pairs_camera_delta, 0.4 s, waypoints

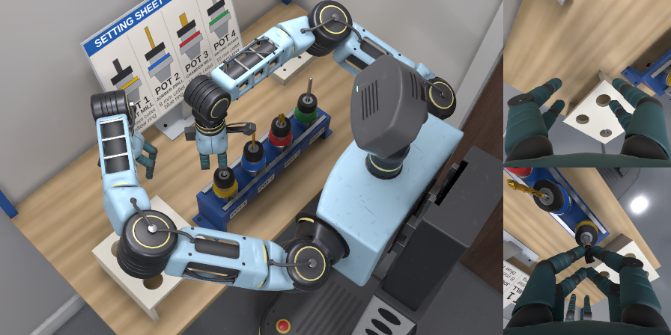R -82 -17 1237, 0 51 86, 8 86 -51, 5, tips 19 -9 129, 19 13 130, -19 4 131, -19 -6 130. L -275 -2 1285, 0 51 86, 100 6 -3, 70, tips 19 43 131, 19 -43 131, -19 -43 131, -19 43 131. Base. Camera 1301, 0 -52 -86

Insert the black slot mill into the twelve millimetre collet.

R: position x=+1 y=+6 z=+10 grip=-5 thumb thumb_x=+0 thumb_y=+18 thumb_z=-10 index index_x=+1 index_y=-33 index_z=-21 middle middle_x=+0 middle_y=-31 middle_z=-24 ring ring_x=+0 ring_y=+29 ring_z=-21 | L: position x=+0 y=+0 z=+0 rotation rx=+0.0 ry=+0.0 rz=+0.0 grip=-1 index index_x=+0 index_y=+0 index_z=+0 middle middle_x=+0 middle_y=-1 middle_z=+0 ring ring_x=+0 ring_y=+0 ring_z=+0 | base forward=+0 left=+0 turn_left=+0.0
